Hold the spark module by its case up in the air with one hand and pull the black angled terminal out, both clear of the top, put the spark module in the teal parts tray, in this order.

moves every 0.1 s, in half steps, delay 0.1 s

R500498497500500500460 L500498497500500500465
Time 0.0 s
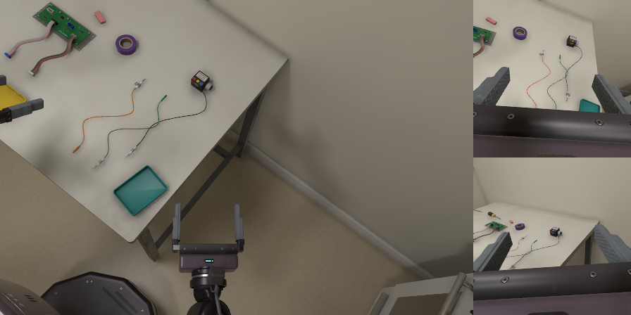C568 R507711303498507600600502501110e491772209 L409705361559554560579475444110e310710304

R497500500500502503460 L512504501499500502500
R489504507498504509460e499500494 L527512508499500504500e510474523
R484510518495506513460e506498489 L548524520497502508500e523462546
R477516526492510519460e501500498 L568534530497502510500e545462576
R473518532493514525460 L581542536496502512500
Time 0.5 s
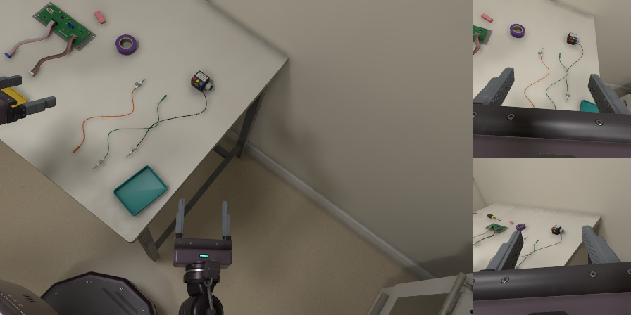C568 R504712306502510599599510497071e491772208 L416709364557557558580477444092e312705310

R467518535492514527460 L587546538496502512500
R464518536492514527466 L587544538496502512500
R466518534492514527500 L586544537495502513500
R464518533491514528500 L586544537496502515500
R464516533491514528500e472504529 L587542538497502513500e597492558
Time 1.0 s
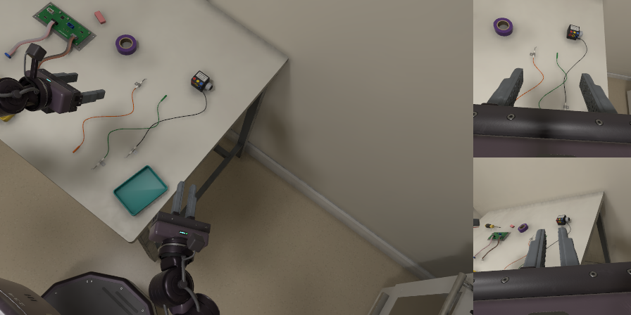C568 R495718317511520597592534482015e485773215 L440722376551567554581484443075e333699335

R464516533492514527500e486502515 L586544537496502512500e595492547
R464518533492514527500e513496505 L586542537496502512500e599494539
R464520533492514527500e538488510 L587542538496502515500
R466520534491514528500e548482520 L587542538496504515500
R466520534491516528500e538476530 L586542539496504512500
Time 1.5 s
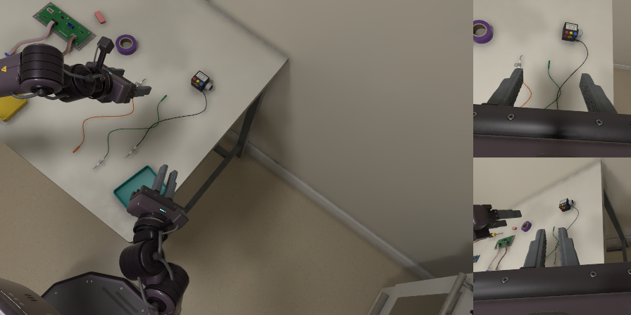C568 R484724328518534592575556465015e488771221 L466736389542577548581492442075e366697349

R463518534492514527500 L586542539496502512500
R461520533492514527500 L584542538496502512500
R463518532492514527500 L584542538496502512500
R465516531492514527500 L578546540497502510500
R467516530493512525500 L566552539498502509500
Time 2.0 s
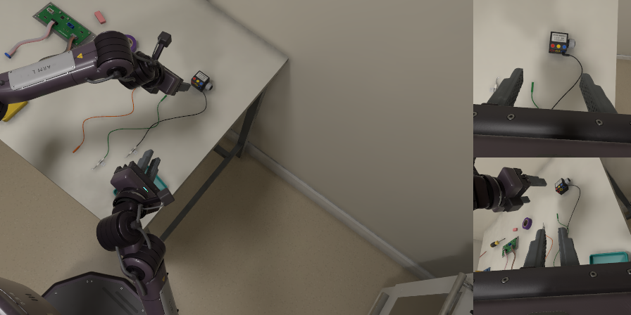C568 R474730338520547586553568450015e491766232 L489750401534584543580498440075e396698348

R471512523495510519500 L547548531
R479508514495506513500 L527538521502500501500
R488502506497504508500 L510520513
L502506504
R500498497
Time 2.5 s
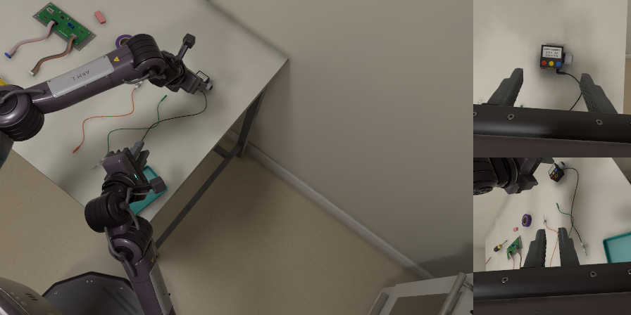C568 R469732342519553582542572444015e488764237 L496759407531585542580500440075e408700344

hold
hold
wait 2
R501498496 L499494494
hold
L499496494
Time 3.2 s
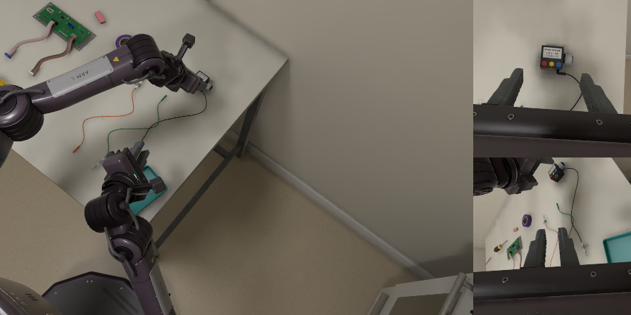C568 R470732342519553583542572444015e488764237 L496759407532585543580500440075e408700344

hold
hold
L502510501500500500487
L507524508
L513538515
L515544520
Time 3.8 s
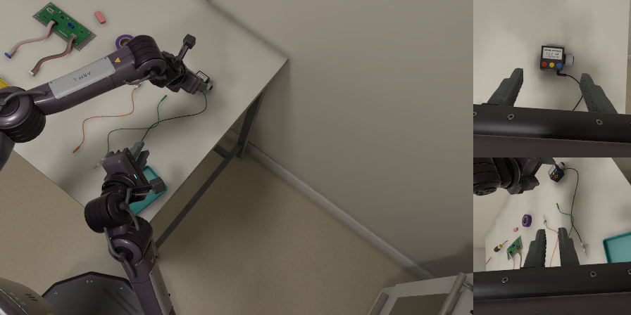C568 R469732342519553583542572444015e488764237 L497761408532585542580500440075e409701343

L515542517
L512534514
L508528509
L505520504
L500508500
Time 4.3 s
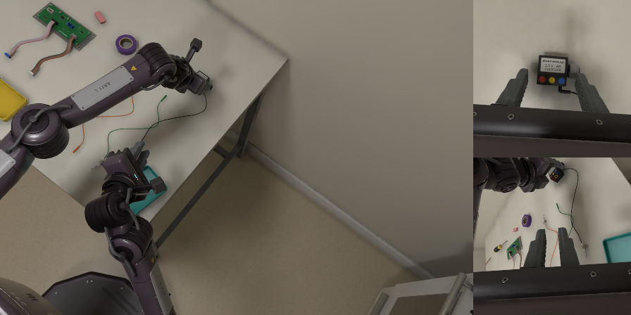C568 R470732342519553583542572444015e488764237 L501773413532585542580500440062e422706336

hold
hold
L495496493500500500460
L495498493500500500460
L497498490500500500460e501502498
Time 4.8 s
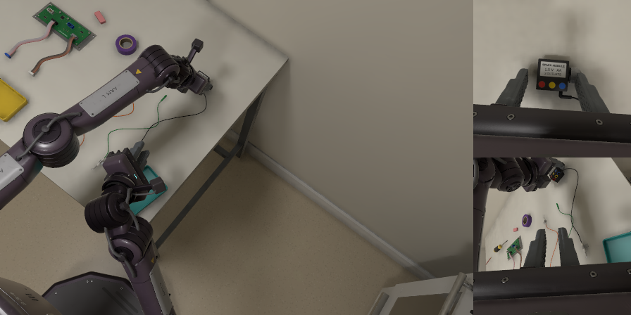C568 R469732342519553583542572444015e488764237 L502774415532585542580500440062e428707331

L495498491
L492496494500500500460
L493498492500500500490e499502502
L495498491500500500490e493502505
L493498492500500500490e500504500
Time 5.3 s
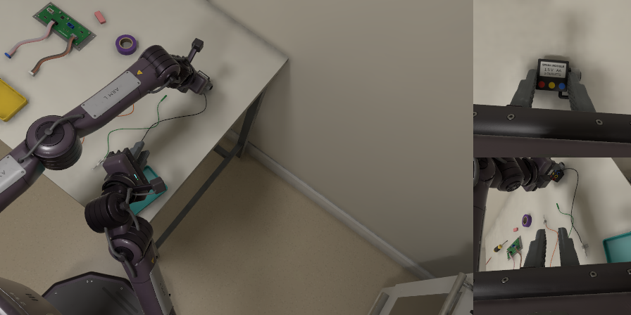C568 R470732342519553583542572444015e488764237 L502774414532585542580500440039e427707332

hold
hold
hold
hold
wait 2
L495478491
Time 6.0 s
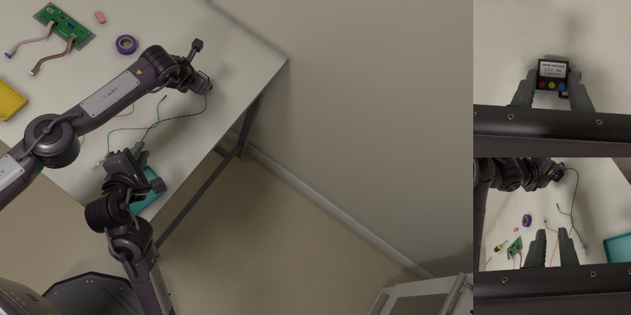C568 R470732342519553583542572444015e488764237 L502774414532585542580500440039e427707332

L491458488
L483440476494496498500
L473436463488492496500
R498498496 L464448452482486494500
R500498497 L460468441475480490500
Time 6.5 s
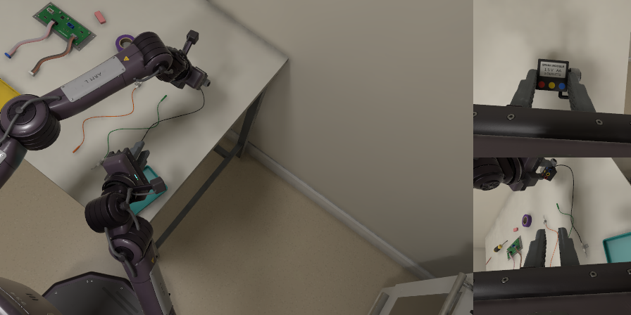C568 R470732342519553583542572444015e488764237 L498762409532586539582495444039e416701340

R502502504 L461480439472478491500
R503506510502500501500 L462486442471478492500
R505510514 L463486440469478491500
R507514521 L463486440470478489500e455504513
R506518528 L463486440470478489500e455492513
